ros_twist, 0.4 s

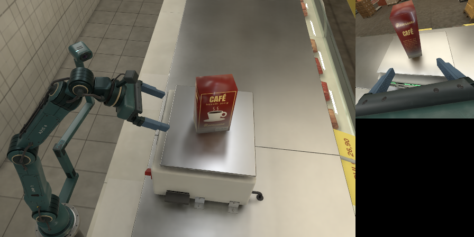R 434 116 255, 81 21 -55, 26 -97 0, 110. Camera 548 -428 857, -9 65 -75, 99 13 0

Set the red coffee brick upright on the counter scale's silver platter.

twist: {linear: {x: -0.003, y: -0.002, z: 0.000}, angular: {x: -0.02, y: 0.02, z: 0.00}}
gripper: {position: 0.110}
